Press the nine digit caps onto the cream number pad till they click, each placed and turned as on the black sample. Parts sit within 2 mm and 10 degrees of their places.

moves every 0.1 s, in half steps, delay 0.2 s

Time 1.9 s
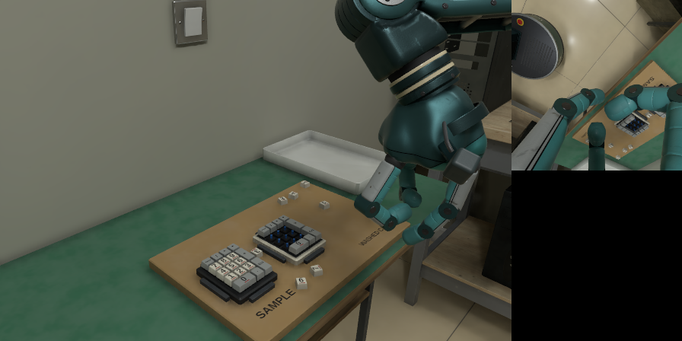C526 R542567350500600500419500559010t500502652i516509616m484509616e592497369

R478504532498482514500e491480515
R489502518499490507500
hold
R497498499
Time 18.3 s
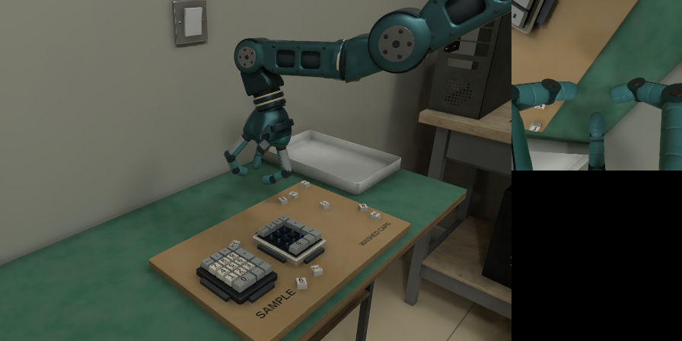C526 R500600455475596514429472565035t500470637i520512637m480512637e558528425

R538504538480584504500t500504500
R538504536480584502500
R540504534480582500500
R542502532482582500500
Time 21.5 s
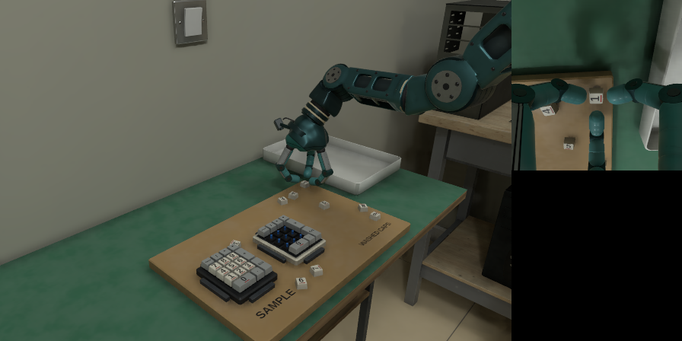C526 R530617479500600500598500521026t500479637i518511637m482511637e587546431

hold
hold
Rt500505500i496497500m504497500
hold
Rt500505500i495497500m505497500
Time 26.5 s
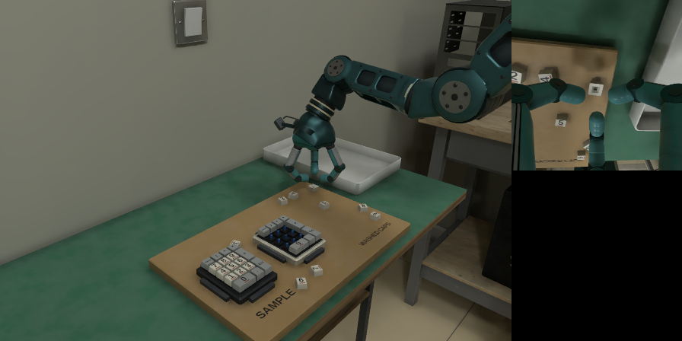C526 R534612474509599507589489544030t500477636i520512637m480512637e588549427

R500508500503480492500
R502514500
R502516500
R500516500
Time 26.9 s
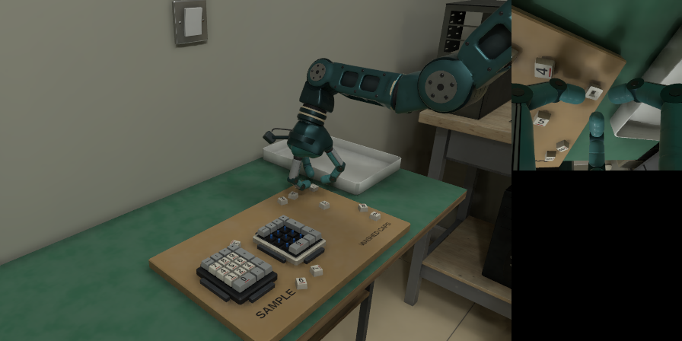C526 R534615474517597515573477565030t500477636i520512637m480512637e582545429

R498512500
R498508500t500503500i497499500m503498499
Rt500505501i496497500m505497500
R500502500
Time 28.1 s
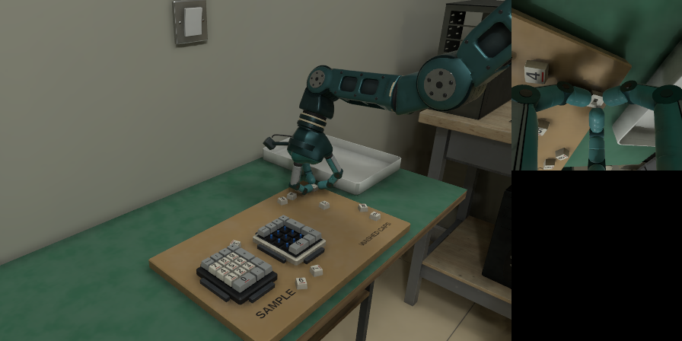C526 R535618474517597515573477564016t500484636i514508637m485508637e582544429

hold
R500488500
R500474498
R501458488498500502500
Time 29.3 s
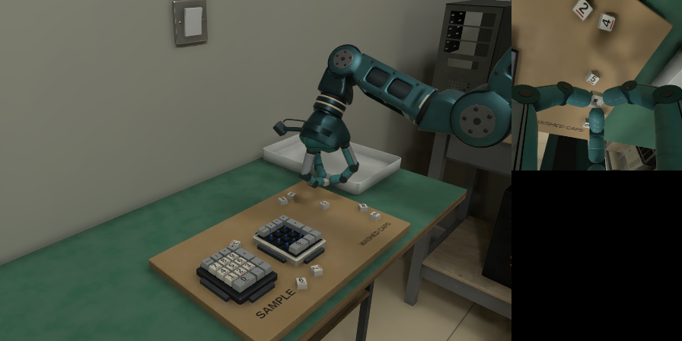C526 R537604451508599508574489566016t500484636i514508637m485508637e592555415

R512506412491500509500t500503498
R509510439493500507500
R504512463494500505500
R502514484493500507500
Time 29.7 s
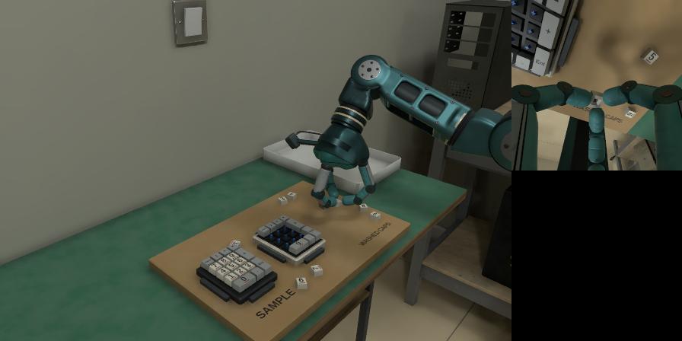C526 R540605433502600502575497566016t500484636i514508637m485508637e602560403

R504514496489500511500
R504516504484500516500
R505520508480500522500
R507524507479500525500
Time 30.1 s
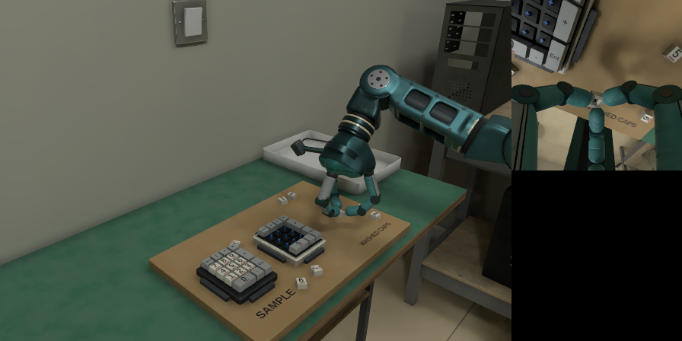C526 R540608428495600496575507566016t500484636i514508637m485508637e606561400

R507524505479500525500
R507522505479500525500
R505524506479500525500
R505524506479500525500
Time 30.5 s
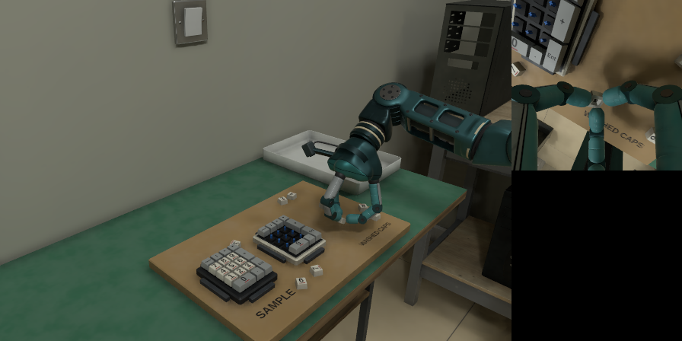C526 R541612428478596480571529563016t500484636i514508637m486508637e609561401

R505522506479500525500
R504514504484500518500t500502499i491496494m509496493
R502506502489500511500
R502504500
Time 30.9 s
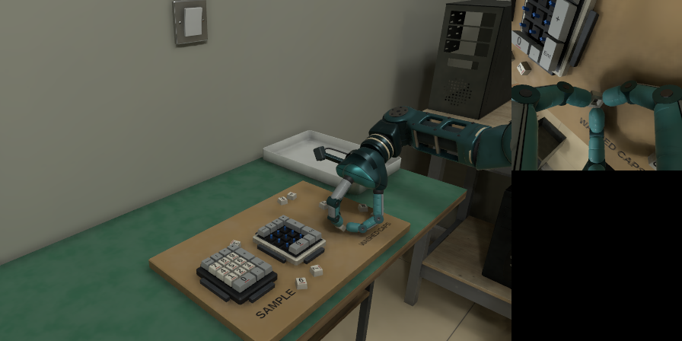C526 R541616429464587468565548558016t500484636i514508637m486508637e609561404

R502506500i491496494
Ri491496494m509496494
R500502500500500500500i493497495m507497495
R500500502t500501500i498499499m502499499
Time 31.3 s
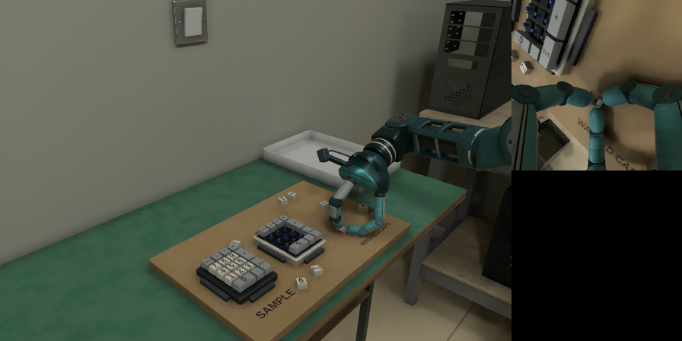C526 R542617429459584464563555556016t500484636i514508637m485508637e609561405

R502500504t500499500i501500500m499500500
R504500504t500498500i501501500m499501500
R504498504t500499500i501500500m499500500
R506496503t500499500i501501500
R507496505t500496500i504502500m496502500
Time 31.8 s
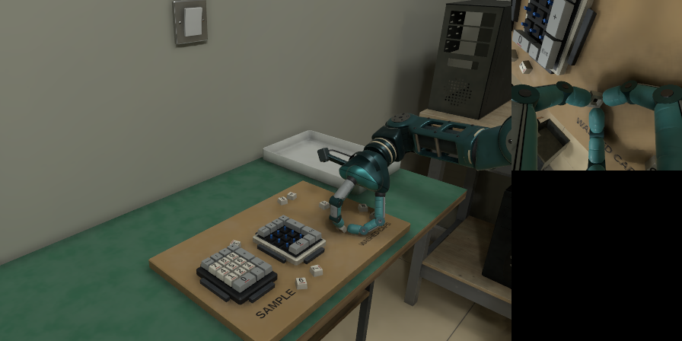C526 R542617429459584464563555556017t500484636i515508637m485509637e609561406

R504494504t500495500i505503500m495503500
R502488502502500498500t500498501i502501500m498501500
R498480498514500484500t500499501i501501500m499501500
R496472496527500469500
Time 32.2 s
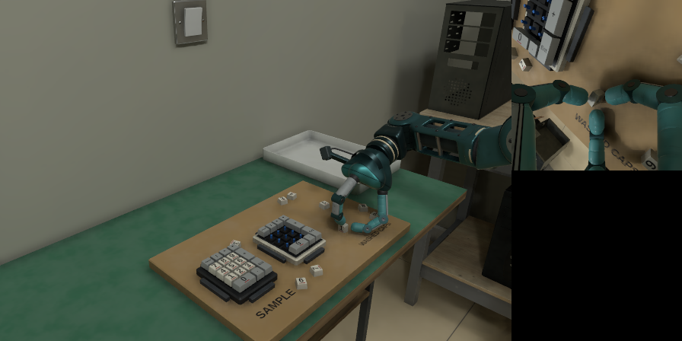C526 R543617430459584464563555556025t500479636i518510637m482510637e609561406

R493470495534500462500
R493476495536500460500
R493480495536500460500
R493482495534500462500
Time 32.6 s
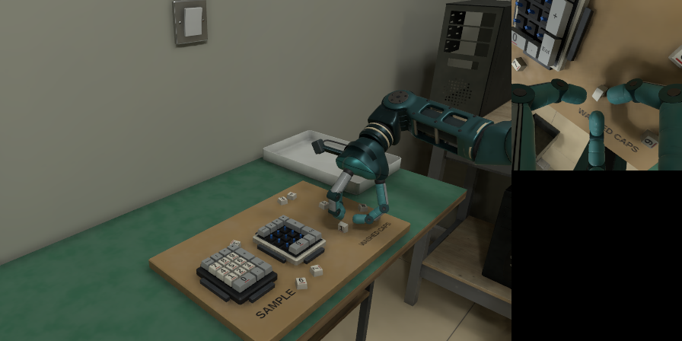C526 R543613431472593475569538561027t500478637i519511637m481511637e610561402

R496488496521500475500
hold
hold
hold
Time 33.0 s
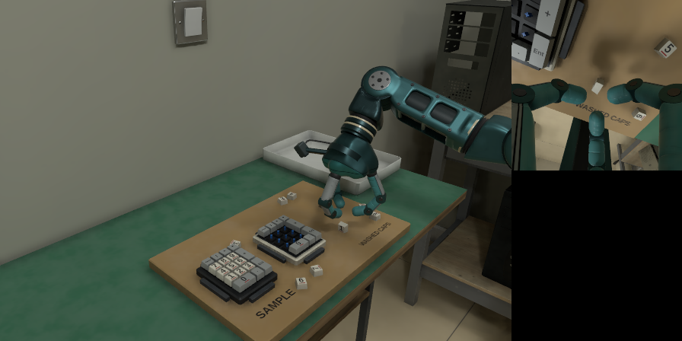C526 R543609430500600499575501566027t500478637i519511637m481511637e606561400

R500506502507498493500i499500500m501500500
R500514502515498486500
R500516502518496482500
R500516500518496482500
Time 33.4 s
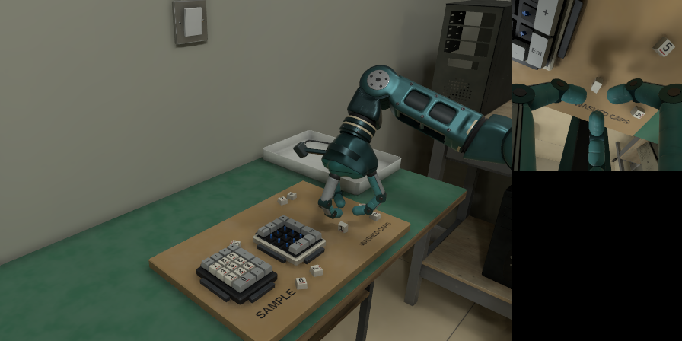C526 R543609430500600500575500566027t500478637i519511637m481511637e606561400

R500516500513498489500
R502516500
R502516500
R502516500
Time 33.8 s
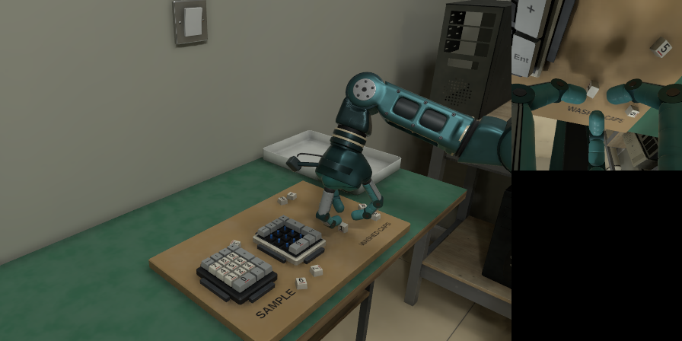C526 R543612431513598513572481567026t500478637i518511637m482511637e604561400

R500512500
R498508500
R498504500
hold
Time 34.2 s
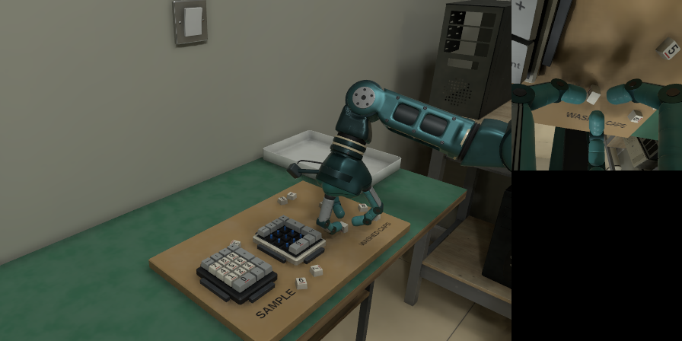C526 R544615431513598513572481567026t500478637i518511637m482511637e604561400

hold
Rt500503500i497498500m503498500
Rt500505500i495497500m505497500
Rt500505500
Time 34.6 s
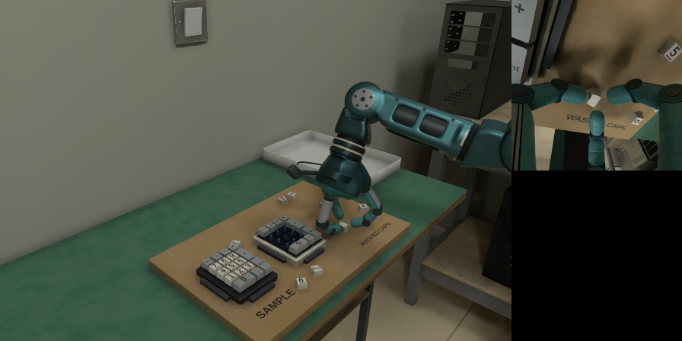C526 R543616431513598513572481567026t500478637i518511637m482511637e604561400

Rt500505500i495497500m505497500
Rt500504500i495497500m505497500
Rt500504500i495497500m505497500
Rt500500499i499499499m502499499
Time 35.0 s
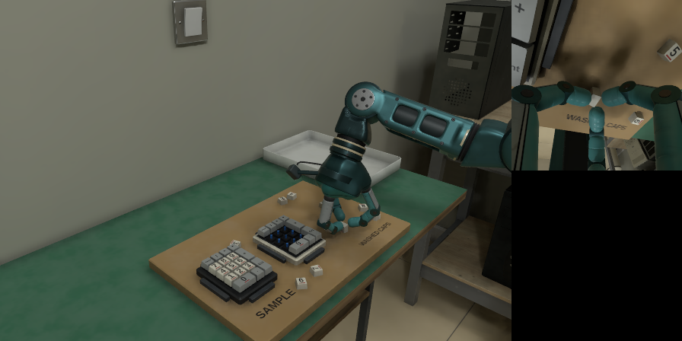C526 R543616431513598513572481567013t500485637i513507637m487507637e604561400

Rt500502497i496498496m504498496
Rt500503497i495497495m505497495
hold
hold
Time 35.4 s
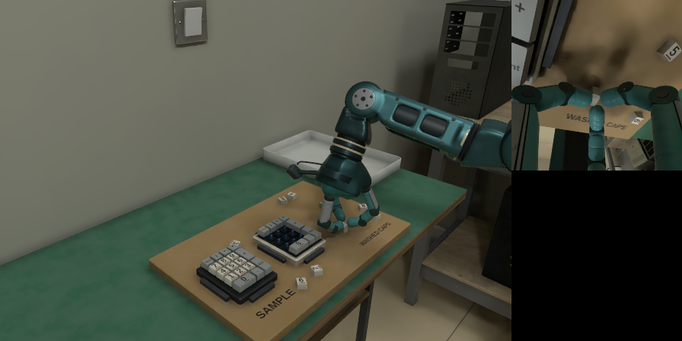C526 R543616431513598513572481567011t500485637i512507637m488507637e604561400

R502498502493500507500
R504494504484500516500
R507496505473500527500
R507498507466500534500
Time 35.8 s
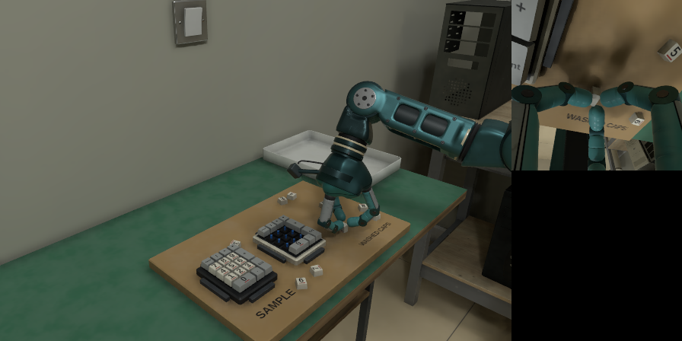C526 R543616431511599512572484567011t500485636i512507637m488507637e604561400

R507502507462500538500
R507502507464500538500
R507504507464500540500
R507506507462500540500
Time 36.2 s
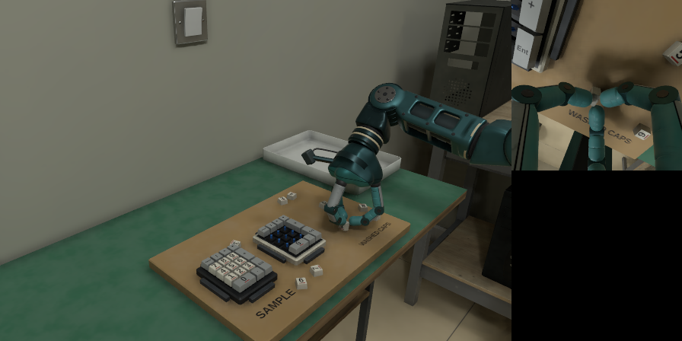C526 R544615431486598486572520567011t500485636i512507637m488507637e608561401

R507506507462500538500
R507506507464500536500
R505504506473500527500
R502504502484500518500
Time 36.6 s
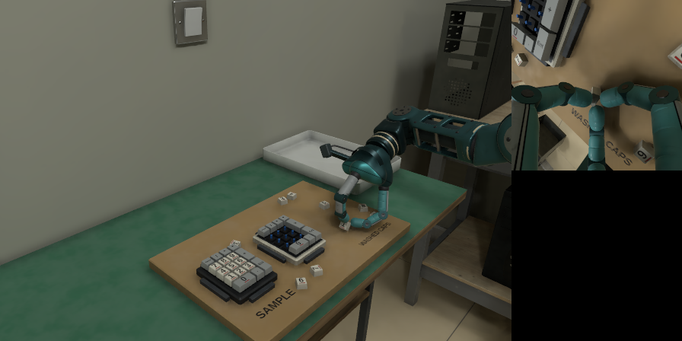C526 R545616432460583462561555557011t500485636i512507637m488507637e609561407

R500504500493500509500
R500504498
hold
R502502500t500502499i496497497m504497497
